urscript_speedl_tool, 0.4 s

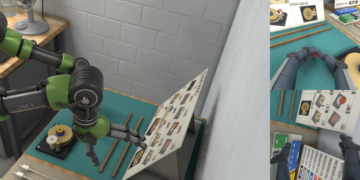R 23 627 512, 62 78 5, 78 -62 5, 126, tips 0 -75 146, 12 74 147, -12 74 147. L -77 820 784, 56 56 -61, -76 5 -65, 4, tips 0 13 145, 12 -5 145, -12 -12 147. Camera 854, 7 62 78, 99 -11 0

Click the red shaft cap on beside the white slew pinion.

speedl(in_tool([0.000, 0.000, 0.000, 0.00, 0.00, 0.00]), a=5) # right
rq_move(0) # right
set_thumb([0.000, 0.000, 0.000]) # right
set_index([0.000, 0.000, 0.000]) # right
set_middle([0.000, 0.000, 0.000]) # right
speedl(in_tool([-0.021, 0.001, 0.008, 0.09, 0.35, -0.14]), a=5) # left
rq_move(255) # left
set_thumb([0.000, 0.000, 0.000]) # left
set_index([0.000, 0.000, 0.000]) # left
set_middle([0.000, 0.000, 0.000]) # left
